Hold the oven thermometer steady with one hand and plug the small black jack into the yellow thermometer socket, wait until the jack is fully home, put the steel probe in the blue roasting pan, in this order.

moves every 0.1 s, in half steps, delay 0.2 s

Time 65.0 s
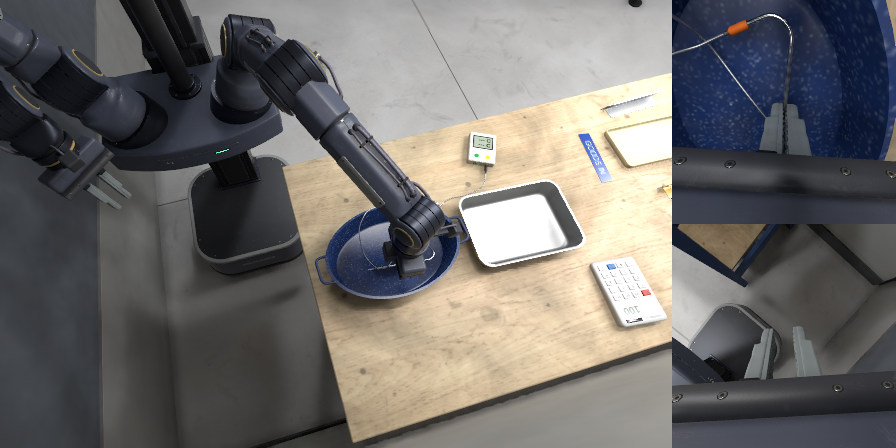C565 R392663342530594482450500414018e327570402 L534700318500600500515500401002e483610369

hold
hold
hold
hold
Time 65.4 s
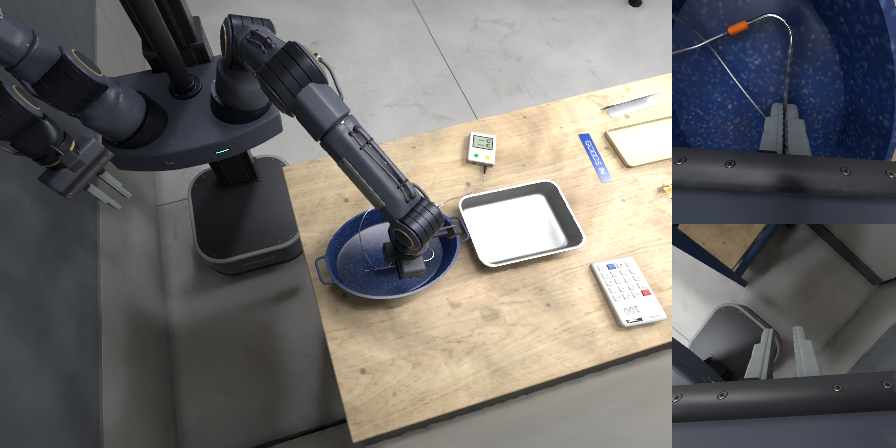C565 R392663342530594482450500414018e327570402 L534701318500600500515500401002e483611369

L500498503500500500514
hold
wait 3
L498492501
L498484501
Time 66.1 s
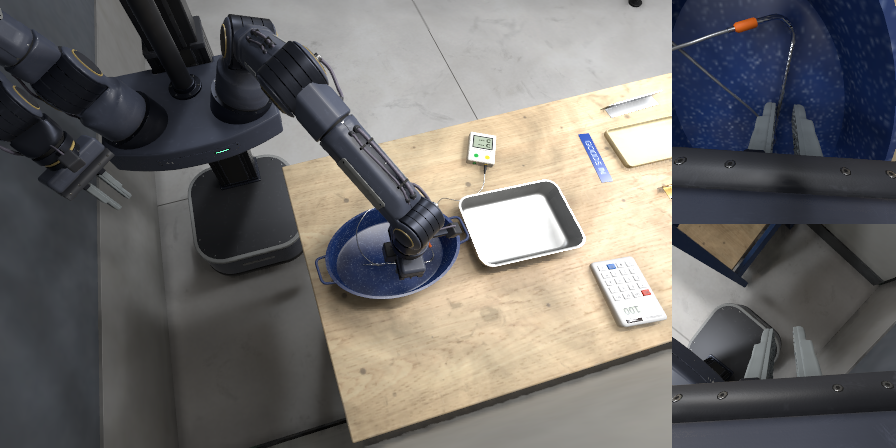C565 R392663342530594482450500414018e327570402 L534701318500600500515500401016e483611369

L500462500
L501440502500500500503
L505422509500496500500
L511410520500490503510
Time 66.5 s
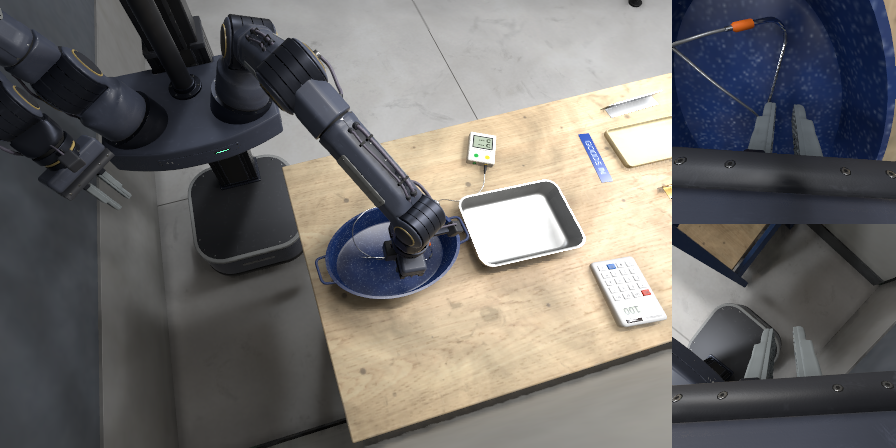C565 R392663342530594483450500414018e327570402 L534697318500600500515500401016e483609370

L521414535498482504500
L533426553498474504508
L546448569499470506500
L552470576499468506508
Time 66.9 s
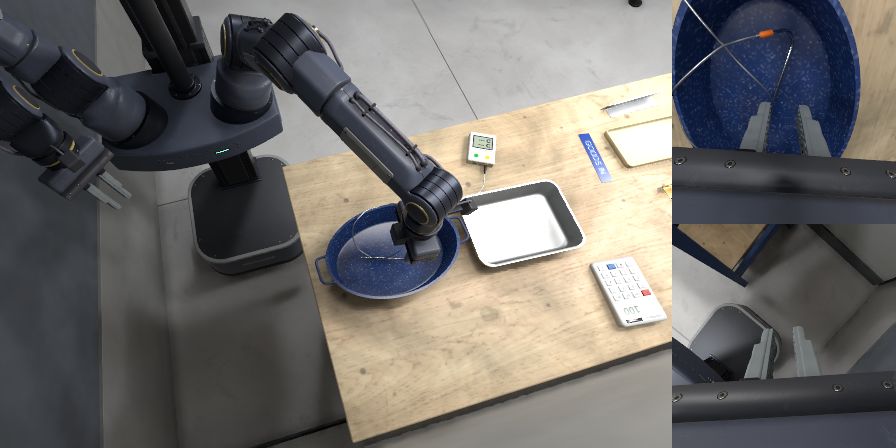C565 R392663342530594483450500414018e327570402 L536682320499600500519500402026e484602375

L558488584498466507500
L559496588497466505508
L559502588497466505500e530496527
L559502588497468505508e531502526
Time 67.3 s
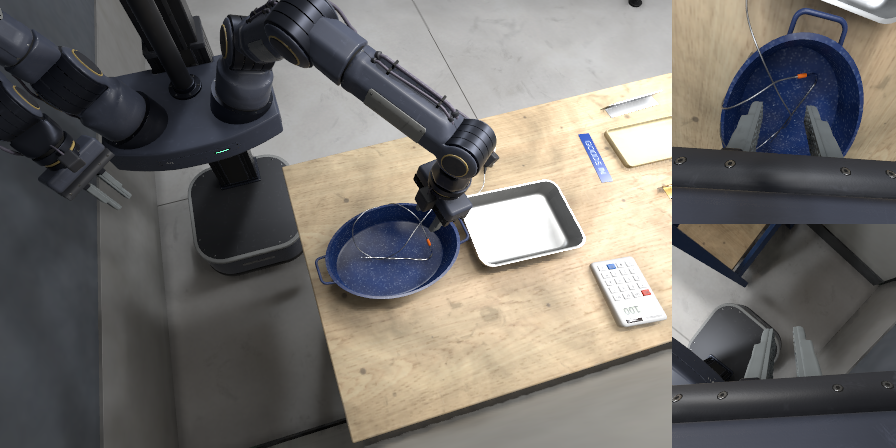C565 R392663342530594483450500414018e327570402 L548673337495600498544500410042e489597383

L563502590498468504500
L561502587497468503507
L561504587495466504500
L558504587495466504508
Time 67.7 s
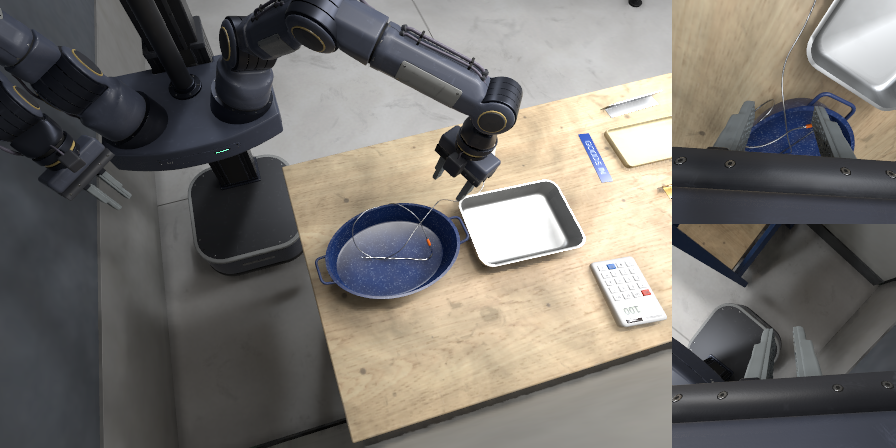C565 R392663342530594483450500414018e327570402 L562673355492599494564500423058e496596389

L561508587495466504500
L559516581496468501508
L557530583496466501500
L553542578494468502506
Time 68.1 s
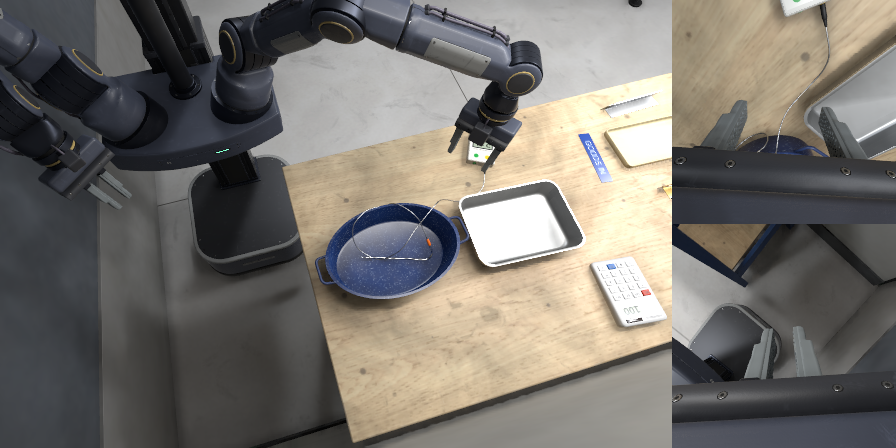C565 R392663342530594482450500414018e327570402 L575675373491599488581500442073e506599396

L551548572494468502500
L548550569496470501503
L538540556496474501500
L527526540497482500500
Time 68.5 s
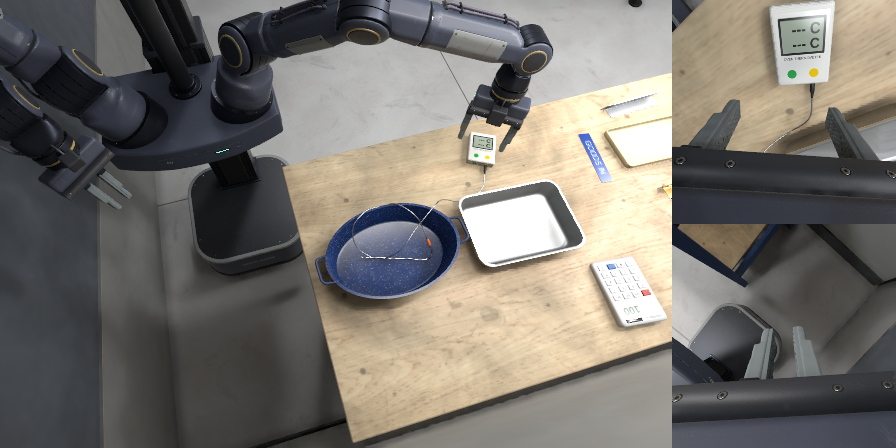C565 R392663342530594482450500414018e327570402 L588683389493598483593501463087e516607403

L513514523499490498500
L505504509499496498500
hold
hold
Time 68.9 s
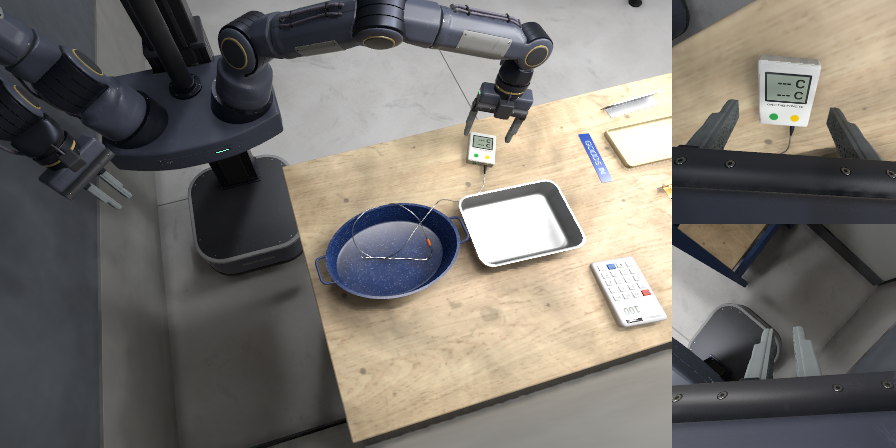C565 R392663342530594482450500414018e327570402 L594690398494598480597501476090e521613408

L497498503
L497506503
L498514501
L498526501
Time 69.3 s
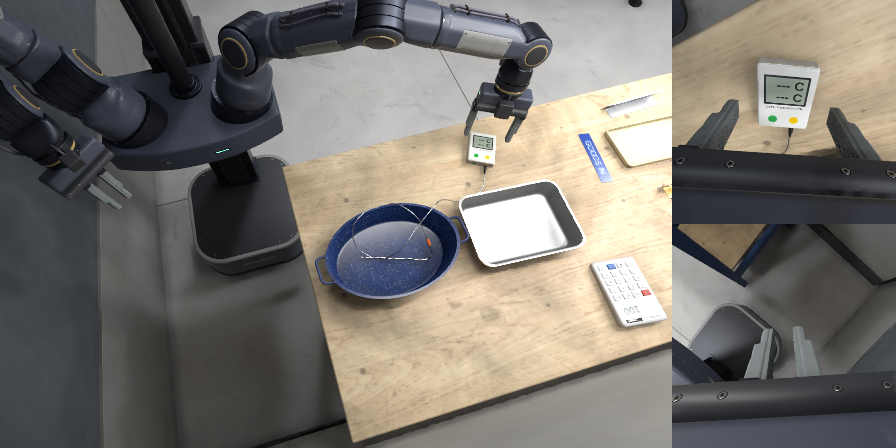C565 R392663342530594482450500414018e327570402 L594690398495598480597500476090e522613408

L500534503
L498534501
L498528501
L498520501
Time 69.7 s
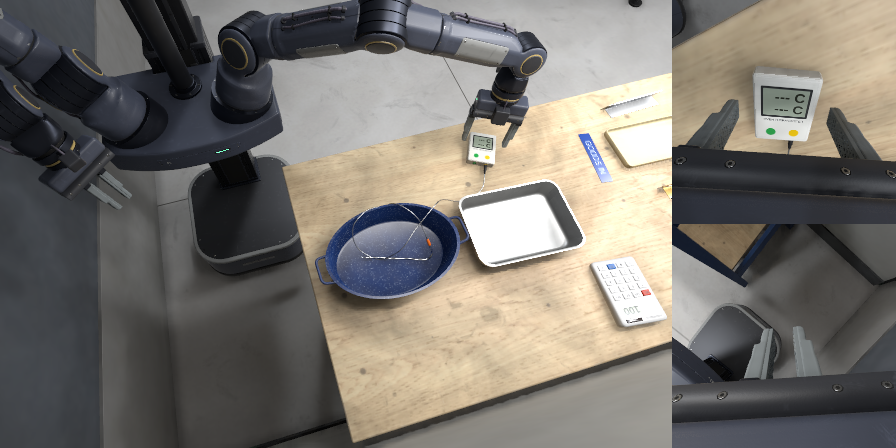C565 R392663342530594482450500414018e327570402 L595697398495598480597500476090e523615408

L498512501
L497504500
L497500500
hold
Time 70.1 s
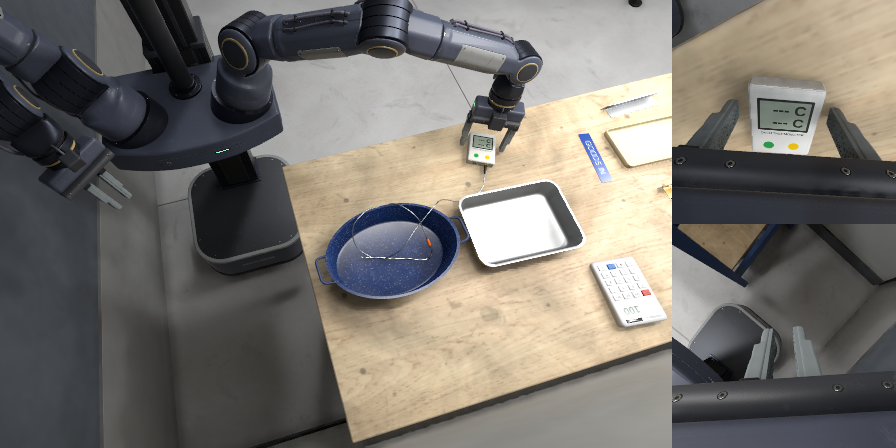C565 R392663342530594482450500414018e327570402 L595701398495598480597500476090e524618407

L498498501500502500460
L498498501500502500460
L498498501500500500460
hold
hold
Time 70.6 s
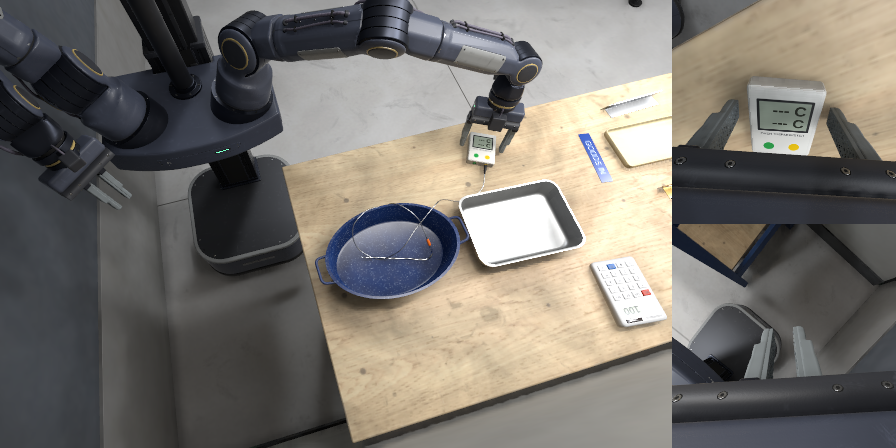C565 R392663342530594482450500414018e327570402 L595701398495598480597500476090e524618407

L497496503500500500460
L497496503500500500490
L498496501499500498490
L497496500499500498490
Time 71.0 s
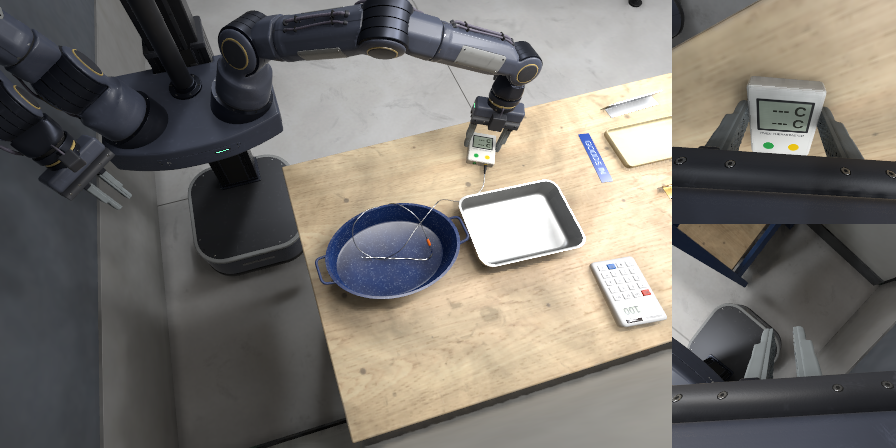C565 R392663342530594482450500414018e327570402 L595701398495598480597500476067e524618407

L496496501500496500500
L494496499500490500500
L493494498500484500500
L490492498500480500500e487488484
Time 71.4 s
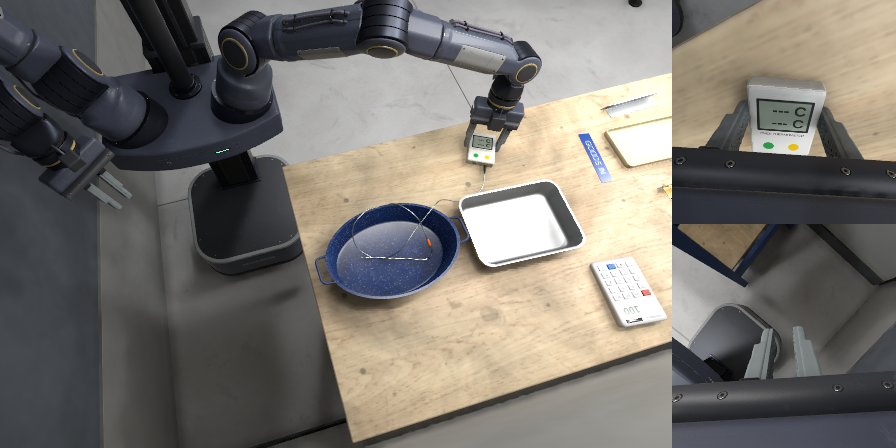C565 R392663342530594482450500414018e327570402 L595701398495598480597500477067e523618407

L487494497500474500500
L485496497500470500500
L485498497500472500500
L487498497500476500500
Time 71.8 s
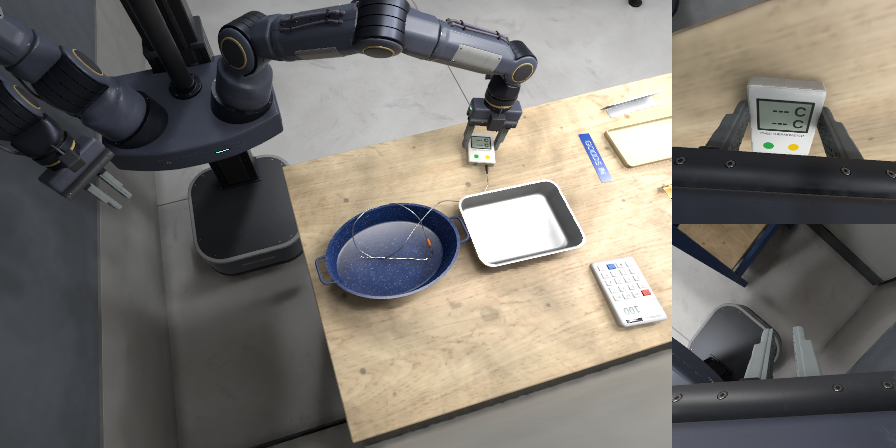C565 R392663342530594482450500414018e327570402 L593701397498598479600500491067e521615405

L490500498500482500500
L493500501500488500500
L496498501500494500500
hold
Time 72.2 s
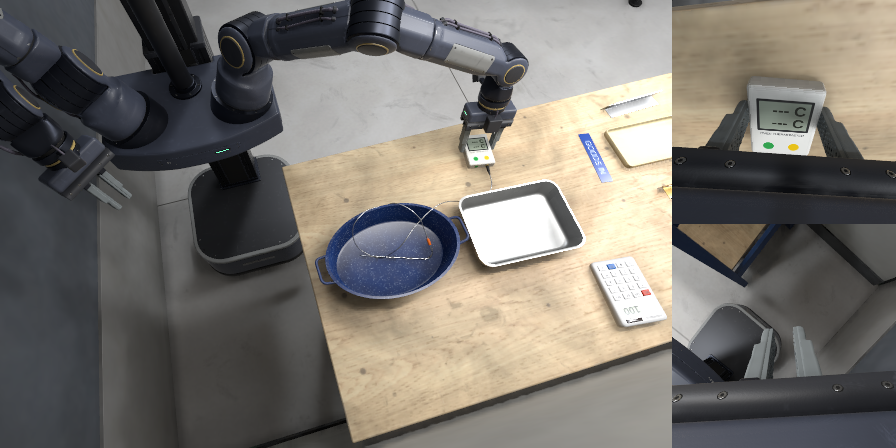C565 R392663342530594482450500414018e327570402 L591701397502598479600500509067e518612402

L498498501
hold
L498498501499500498523
hold
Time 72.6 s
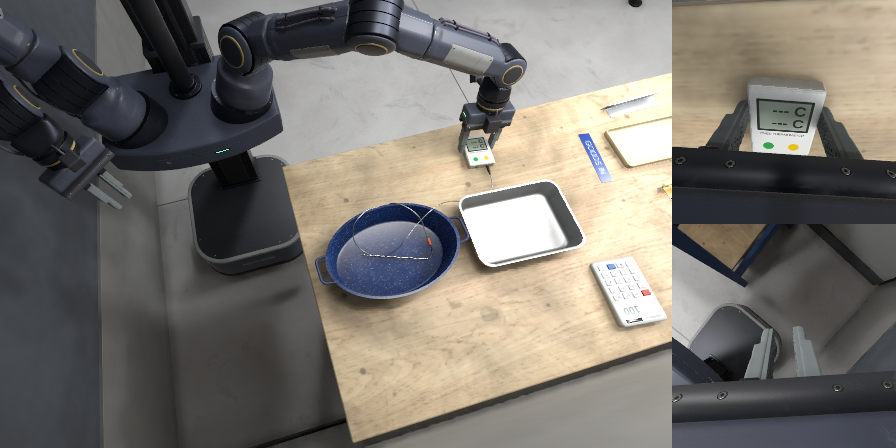C565 R392663342530594482450500414018e327570402 L591701397502598480599500512067e518611402

hold
hold
hold
hold
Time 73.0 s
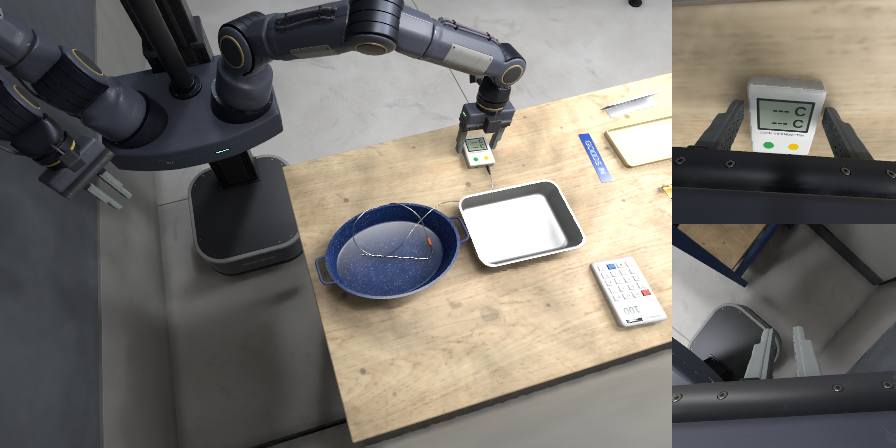C565 R392663342530594482450500414018e327570402 L591701397503598479599500512087e518611402

L498496501
L498486501
L496472501
L493448501
L490428503
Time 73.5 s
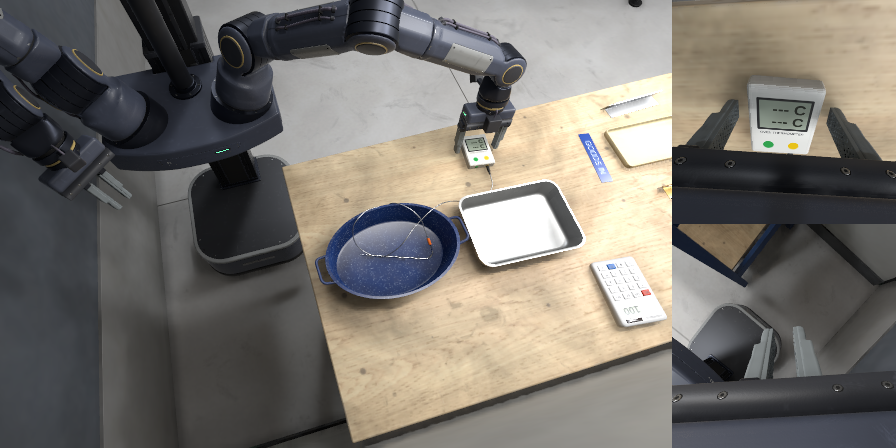C565 R392663342530594482450500414018e327570402 L591700397503598479599500512090e518611402

L485408504
L483398504
L480392504
L480400504
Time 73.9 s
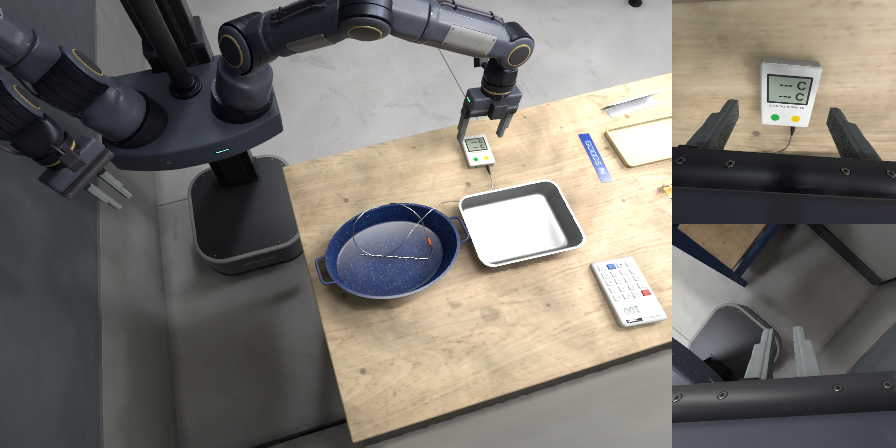C565 R392663342530594482450500414018e327570402 L589687397503598479599500512090e514603404

L484426505
L490450503e486486501
L494476502
hold
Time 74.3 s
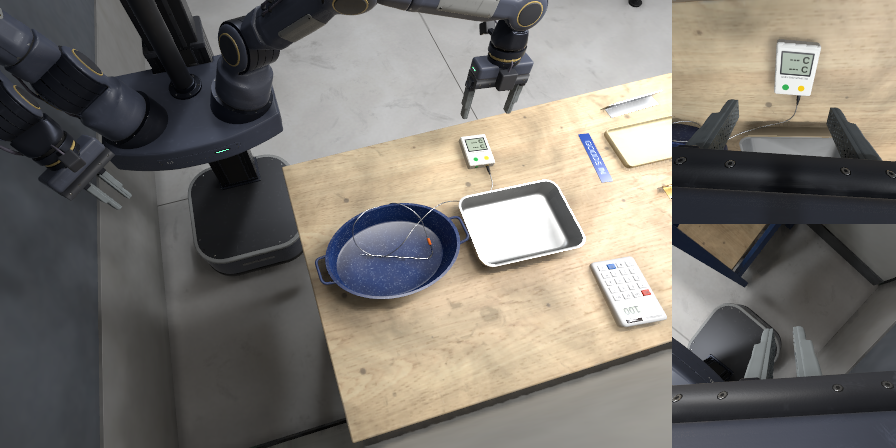C565 R392663342530594482450500414018e327570402 L586668397503598479599500512090e507593407

L497498503
hold
hold
hold
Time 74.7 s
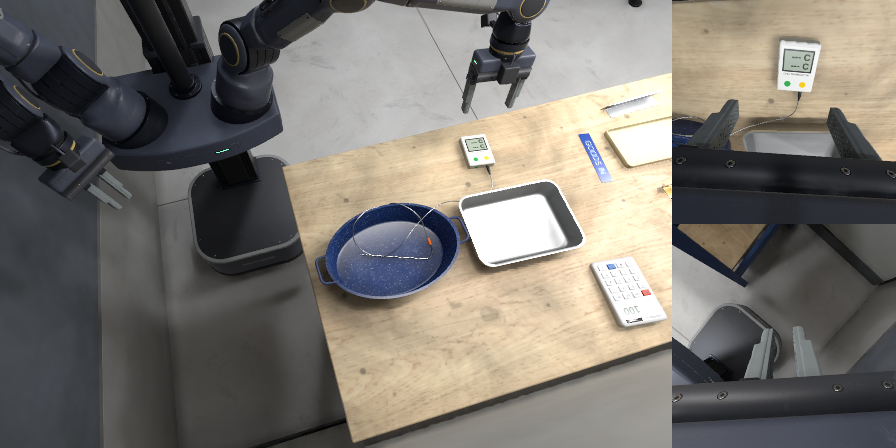C565 R392663342530594482450500414018e327570402 L585664398503598479599500512090e506593407

hold
hold
hold
hold
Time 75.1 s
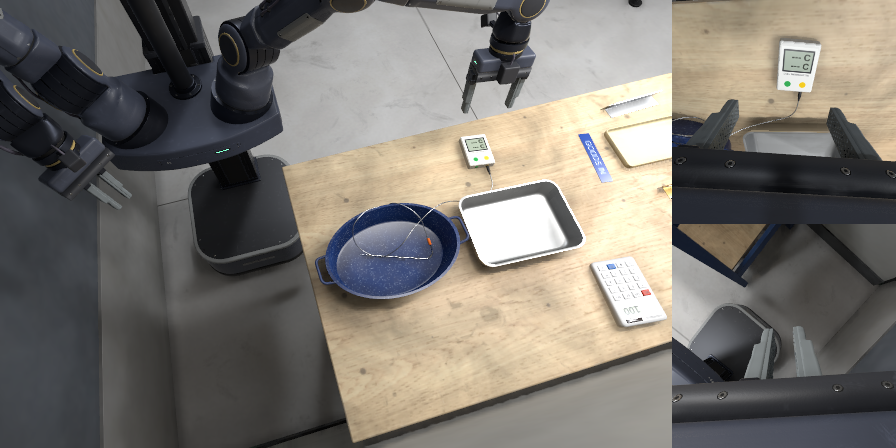C565 R392663342530594482450500414018e327570402 L585664398503598479599500512090e506593407

hold
hold
hold
hold
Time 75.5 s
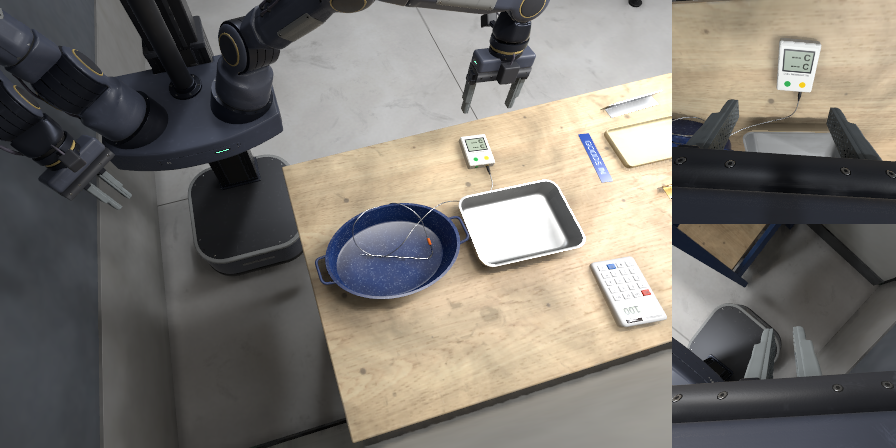C565 R392663342530594482450500414018e327570402 L585664398503598479599500512090e506593407

done
